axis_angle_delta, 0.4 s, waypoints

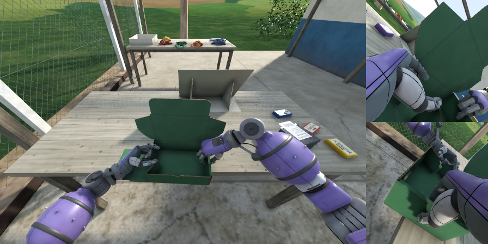R 434 -98 828, 1 11 -99, -1 99 11, 6, tips 18 33 125, 17 55 121, 6 53 70, -10 43 56. L 451 113 849, 1 -100 -3, -99 -1 -11, 27, tips 23 -20 124, 17 -79 126, 6 -44 73, -10 -41 65. Base. Head 0 43. Camera 176 0 1291, 73 0 -68, 0 -100 0

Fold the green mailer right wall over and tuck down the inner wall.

right position: 0.0 -0.2 0.0; rotation: -0.76 0.38 -0.53 1.0; gripper: 0.0; thumb: 0.3 4.8 -2.6; index: 0.3 -2.1 -1.1; middle: 0.0 -0.5 -0.2; ring: 0.0 0.0 0.1
left position: -0.1 0.0 -0.5; rotation: 0.17 0.94 -0.29 1.3; gripper: 3.3; thumb: -0.7 0.6 0.0; index: -0.2 0.0 0.0; middle: 0.0 0.0 0.0; ring: 0.0 0.0 0.0
base: -0.1 0.0 0.0
head: -0.7 -0.2
